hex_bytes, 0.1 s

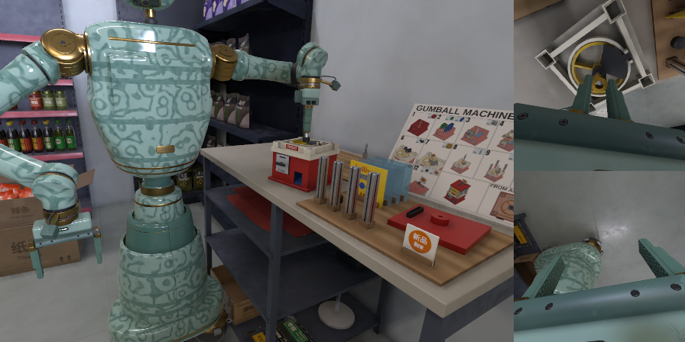R -436 437 617, 0 100 0, -86 0 -52, 110. L 164 138 955, -1 100 0, -4 0 -100, 21. Base. Camera 1143, 1 29 96, 100 -3 0

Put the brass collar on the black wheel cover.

8008008008008008000008037FF822800800800FE5800800800
